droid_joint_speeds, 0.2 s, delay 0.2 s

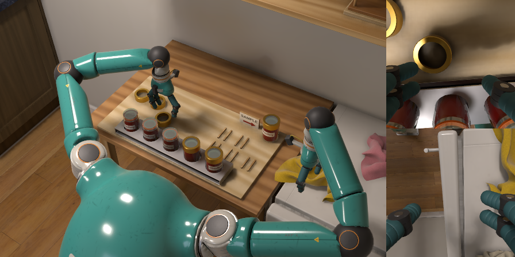R joints 132 103 -68 116 121 -111 49, 379 -336 213, 0 0 -100, 100 0 0, 63, tips 0 -41 146, 12 40 146, -12 40 147. L joints 121 83 -74 110 -73 95 -42, 479 246 102, 0 -1 -100, -14 -99 1, 67, tips 0 43 145, 12 -42 147, -12 -41 146. Torso joints 364. Base. Camera -513 -597 1383, 55 40 -73, 56 -83 -4

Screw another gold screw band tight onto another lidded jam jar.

[0.00, 0.00, 0.00, 0.00, 0.00, 0.00, 0.00, 0.50, 0.000, 0.000, 0.000, 0.000, 0.000, 0.000, 0.000, 0.000, 0.000, -0.17, 0.01, -0.08, 0.02, -0.13, -0.19, 0.80, 0.46, 0.000, 0.000, 0.000, 0.000, 0.000, 0.000, 0.000, 0.000, 0.000, 0.000, 0.000, 0.000, 0.00]
